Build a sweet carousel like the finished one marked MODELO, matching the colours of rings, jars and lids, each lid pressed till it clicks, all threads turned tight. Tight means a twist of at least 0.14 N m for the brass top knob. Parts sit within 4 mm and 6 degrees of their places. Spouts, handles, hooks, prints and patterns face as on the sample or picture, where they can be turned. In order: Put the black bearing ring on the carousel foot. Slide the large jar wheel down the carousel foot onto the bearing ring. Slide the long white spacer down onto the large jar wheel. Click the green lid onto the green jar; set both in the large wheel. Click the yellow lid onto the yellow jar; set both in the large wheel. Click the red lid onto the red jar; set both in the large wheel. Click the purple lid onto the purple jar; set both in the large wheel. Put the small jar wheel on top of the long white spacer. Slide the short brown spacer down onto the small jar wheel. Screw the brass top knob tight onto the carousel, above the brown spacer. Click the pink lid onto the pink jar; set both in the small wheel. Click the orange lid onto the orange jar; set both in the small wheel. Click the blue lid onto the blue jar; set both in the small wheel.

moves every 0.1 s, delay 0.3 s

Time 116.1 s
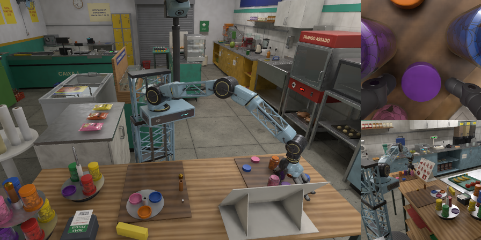C526 R650713478508599506564500424066t500454676i530623658m500543678r470623659e565590538

R501500500t500502500m500499500r500502498
Rt500505500m500495500
hold
Rt500505500
Rt500505500m500495500
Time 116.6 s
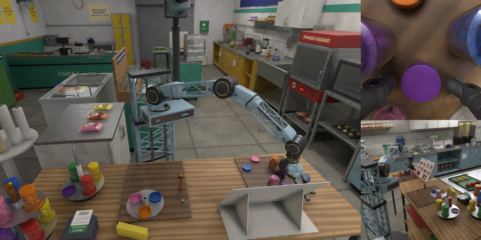C526 R650713478508599506564500424064t500455676i530623658m500543678r470622659e565590538

Rt500505500
Rt500505500m500496500
R500498500t500505500m500496500
R500492500t500504499i500501499m500493499r500502498
R500482500t500512497i500498502m500479495r500499501
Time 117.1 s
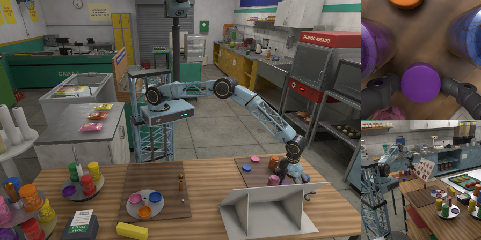C526 R650713478508599506564500424052t500461676i530623658m500537678r470622659e565590538

R500468500t500521494i500494505m500467489r500495504
R499458501500502500500t500523493i500491507m500465487r500492506
R499452502500508500500t500525493i500490507m500464487r500491507e496469513
R498450504500515500500i500493505r500492506
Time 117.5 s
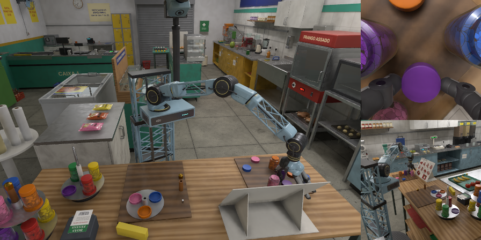C526 R650706478508599506564500424048t500463676i530621660m500535678r470620661e564586538

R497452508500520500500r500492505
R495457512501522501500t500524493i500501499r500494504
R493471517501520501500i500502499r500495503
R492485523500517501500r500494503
